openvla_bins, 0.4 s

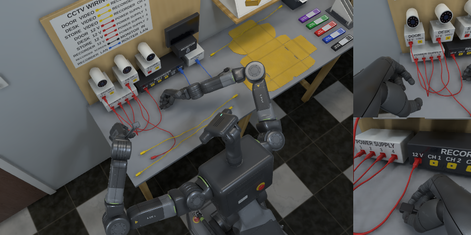R -73 -67 1642, -49 71 51, -62 -69 37, 5, tips 16 32 124, 15 61 125, 7 43 68, -10 40 60, -21 39 54. L -206 60 1312, 34 8 94, 75 59 -32, 17, tips 15 -25 124, 15 -70 125, 6 -43 74, -10 -40 66, -21 -39 59. Base. Camera 2246, -3 -45 -89

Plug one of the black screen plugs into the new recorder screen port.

138 108 108 128 135 142 0 127 120 131 127 136 132 128 128 126 128 128 127 127 129 126 128 128 128 128 128 128 44 128 128 128 128 128 128 128 128 128 128 128 128 128 128 128 128 128 128
